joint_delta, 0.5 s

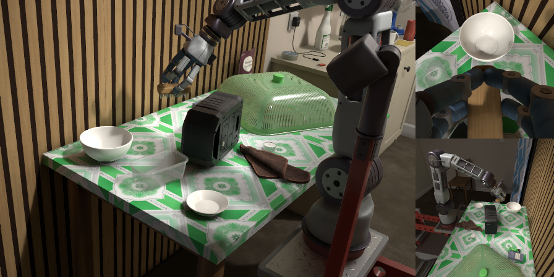R joints 6 2 111 40 50 15, 834 73 988, 41 45 -79, 74 -67 0, 0, tips 18 -7 145, 18 6 145, -18 24 147, -18 -25 146. Torso joints 192. Base. Camera 41 1013 1413, 51 -74 -43, -80 -60 8

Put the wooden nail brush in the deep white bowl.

R367609440438325714500t500503500i500498499m500494498r500506498 B500500500
